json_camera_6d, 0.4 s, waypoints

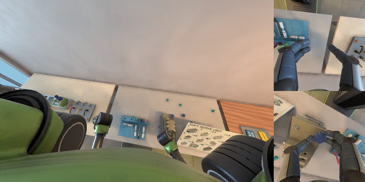R 246 395 785, 1 52 85, -94 30 -18, 29, tips 0 -23 145, 12 24 147, -12 22 146. L -263 274 749, 0 51 86, -99 -14 9, 48, tips 0 33 145, 12 -32 146, -12 -32 147. Base. Camera 1022, 0 -51 -86
{"right": {"position": [0.246, 0.395, 0.785], "rotation": [0.350, 0.796, -0.493, -0.937, 0.301, -0.179], "gripper": 0.029, "thumb": [0.000, -0.023, 0.145], "index": [0.012, 0.024, 0.147], "middle": [-0.012, 0.022, 0.146]}, "left": {"position": [-0.263, 0.274, 0.749], "rotation": [-0.164, 0.850, -0.500, -0.986, -0.140, 0.086], "gripper": 0.048, "thumb": [0.000, 0.033, 0.145], "index": [0.012, -0.032, 0.146], "middle": [-0.012, -0.032, 0.147]}, "base": [0.000, 0.000, 0.000]}

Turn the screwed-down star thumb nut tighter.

{"right": {"position": [0.246, 0.395, 0.785], "rotation": [0.350, 0.796, -0.494, -0.937, 0.301, -0.178], "gripper": 0.042, "thumb": [0.000, -0.030, 0.145], "index": [0.012, 0.030, 0.147], "middle": [-0.012, 0.029, 0.146]}, "left": {"position": [-0.263, 0.274, 0.749], "rotation": [-0.164, 0.851, -0.500, -0.986, -0.140, 0.086], "gripper": 0.048, "thumb": [0.000, 0.033, 0.145], "index": [0.012, -0.032, 0.146], "middle": [-0.012, -0.032, 0.147]}, "base": [0.000, 0.000, 0.000]}
